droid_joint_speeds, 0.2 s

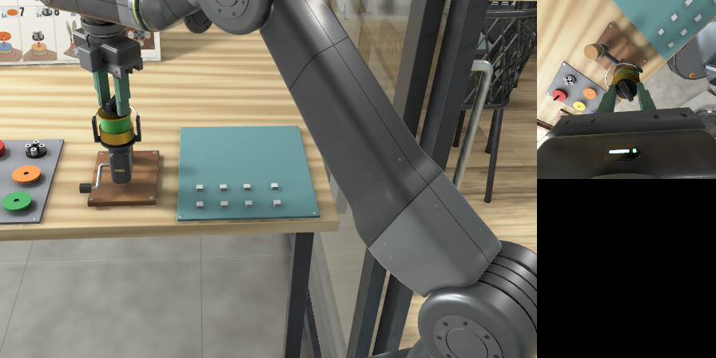R joints -35 57 40 0 83 89, 661 338 182, 0 0 -100, -81 -58 0, 36. Torso joints 502. Base. Camera -300 379 734, 76 -25 -60, -29 -96 4

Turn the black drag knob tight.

[0.00, 0.01, 0.00, 0.00, -0.01, 2.08, 0.71, 0.000, 0.000, 0.000, 0.00]
